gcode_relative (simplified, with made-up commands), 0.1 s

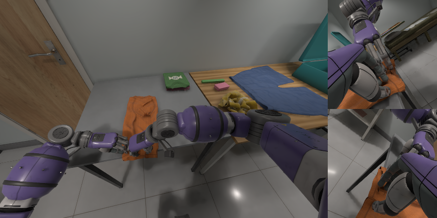R 373 40 810, 7 -1 -100, 9 100 0, 32, tips 15 24 124, 21 70 126, 4 70 126, -12 69 121. L 397 121 806, -10 -47 -88, 9 87 -48, 10, tips 15 -35 124, 21 -60 126, 4 -59 125, -12 -60 122. Base. Head -11 47. Camera 173 -16 1284, 67 -14 -73, -20 -98 0

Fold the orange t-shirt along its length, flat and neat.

T1 G91 G1 X0.6 Y0.5 Z5.4 A0.0 B0.0 C0.0 S36.5
T1 M100 (thumb) 0.0 -1.6 0.0
T1 M100 (middle) 0.0 2.1 0.0
T1 M100 (ring) 0.2 1.8 -0.1
T2 G91 G1 X0.4 Y0.7 Z1.5 A0.0 B0.0 C0.0 S9.8
